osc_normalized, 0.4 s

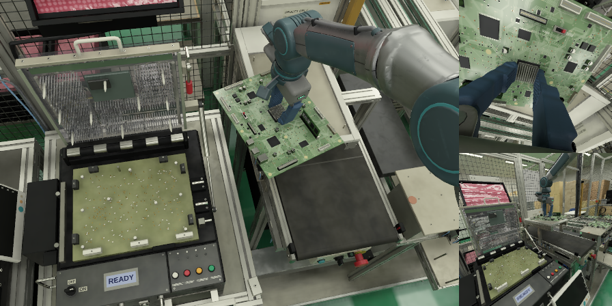R 725 111 1120, 11 -3 -99, 95 29 10, 33. Camera 219 367 1841, 47 -14 -87, -19 -98 5

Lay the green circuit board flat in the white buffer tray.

[0.390, -0.401, -0.057, 0.005, 0.000, -0.336, 0.97]
